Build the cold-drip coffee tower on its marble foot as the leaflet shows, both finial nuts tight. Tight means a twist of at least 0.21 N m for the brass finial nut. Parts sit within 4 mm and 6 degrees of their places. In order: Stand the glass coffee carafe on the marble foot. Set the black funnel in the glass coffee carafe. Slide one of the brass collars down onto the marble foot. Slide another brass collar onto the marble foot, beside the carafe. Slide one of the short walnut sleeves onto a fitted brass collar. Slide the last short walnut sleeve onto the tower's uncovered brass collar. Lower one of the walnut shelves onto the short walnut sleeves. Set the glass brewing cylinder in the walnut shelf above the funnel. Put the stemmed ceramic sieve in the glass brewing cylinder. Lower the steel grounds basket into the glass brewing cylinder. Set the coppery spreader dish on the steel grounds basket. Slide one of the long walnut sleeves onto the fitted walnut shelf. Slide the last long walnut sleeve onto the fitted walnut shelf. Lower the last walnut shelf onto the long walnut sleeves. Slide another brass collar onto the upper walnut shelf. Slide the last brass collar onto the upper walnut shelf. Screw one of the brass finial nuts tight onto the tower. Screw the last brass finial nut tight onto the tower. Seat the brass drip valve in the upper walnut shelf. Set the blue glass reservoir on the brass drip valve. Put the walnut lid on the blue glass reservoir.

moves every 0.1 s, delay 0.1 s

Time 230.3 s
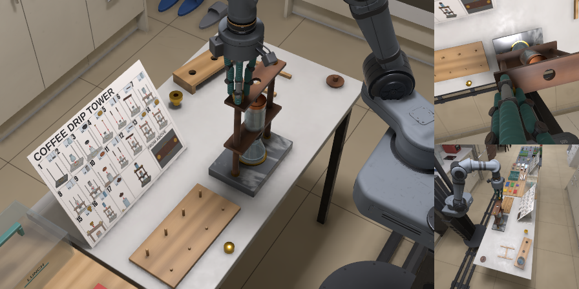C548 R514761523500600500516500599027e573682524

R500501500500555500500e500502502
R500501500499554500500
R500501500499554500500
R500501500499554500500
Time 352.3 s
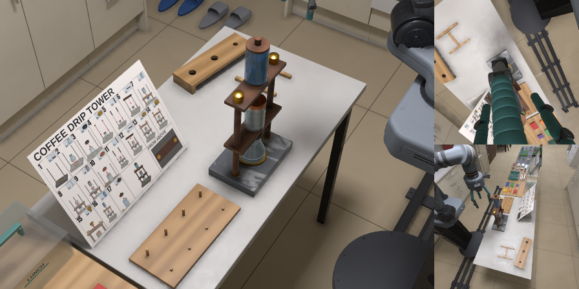C548 R554723562500600500592500461090e611662555

hold
hold
hold
hold
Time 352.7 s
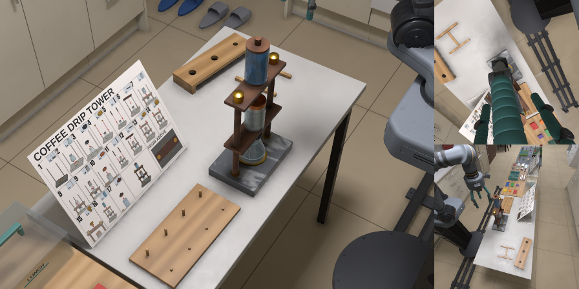C548 R553723562500600500592500461090e611662555

done
